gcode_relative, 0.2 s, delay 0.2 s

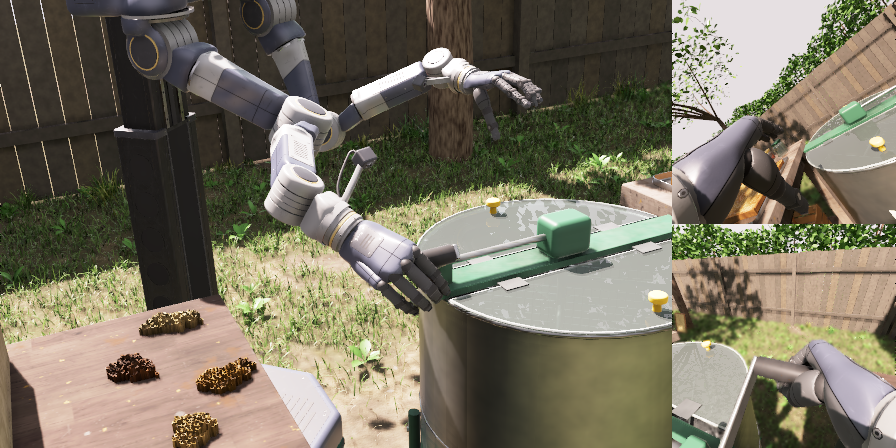R 672 -493 987, 58 33 -74, 69 -68 24, 0, tips 14 47 122, 19 54 126, 4 48 124, -12 47 122, -28 49 109. L 657 111 1055, 59 -39 -71, -59 39 -71, 96, tips 15 12 123, 21 -106 124, 4 -106 125, -13 -107 122, -28 -104 102. Camera 920 -1381 1488, -37 84 -40, 92 38 -6

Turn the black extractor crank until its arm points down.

T1 G91 G1 X2.0 Y-1.2 Z-24.9 A1.0 B1.0 C-0.1 S0.2
T2 G91 G1 X0.5 Y0.7 Z-0.3
